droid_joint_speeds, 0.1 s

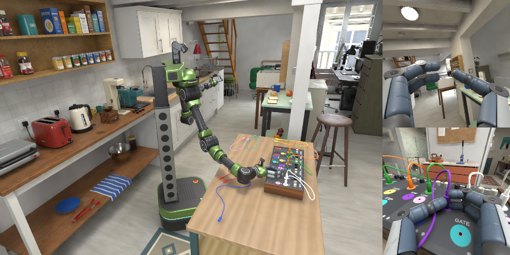R joints 69 31 54 84 -94 -9, 520 -730 81, 97 -25 -4, -24 -96 11, 2, tips 0 -8 126, 12 12 131, -12 11 131. L joints 40 2 142 57 -52 29, 502 470 448, 69 52 51, 69 -69 -22, 21, tips 0 20 130, 12 -18 131, -12 -18 131. Torso joints 528. Base. Camera -171 -1774 877, 15 91 -39, 98 -18 -5

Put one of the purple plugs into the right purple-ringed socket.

[-0.01, -0.02, 0.07, 0.00, 0.00, 0.05, 1.00, 0.000, 0.000, 0.000, 0.000, 0.000, 0.000, 0.000, 0.000, 0.000, 0.01, 0.00, 0.00, 0.01, 0.00, -0.01, 0.84, 0.000, 0.000, 0.000, 0.000, 0.000, 0.000, 0.000, 0.000, 0.000, 0.001, 0.000, 0.000, 0.00]
